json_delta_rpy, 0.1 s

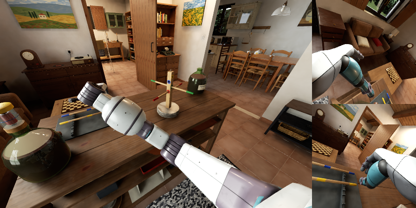R 952 -22 154, 44 -13 -89, 85 -26 46, 22, tips 21 37 153, 33 79 155, 9 79 154. L 649 532 359, 78 -36 -51, -22 -92 31, 119, tips 21 14 152, 30 -130 154, 6 -130 154. Base. Camera 244 -40 524, 75 -37 -55, -44 -90 0

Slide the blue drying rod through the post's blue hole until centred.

{"right": {"position": {"x": 13.1, "y": 19.1, "z": -6.7}, "rotation": {"roll": -0.1, "pitch": 0.1, "yaw": 2.2}}}
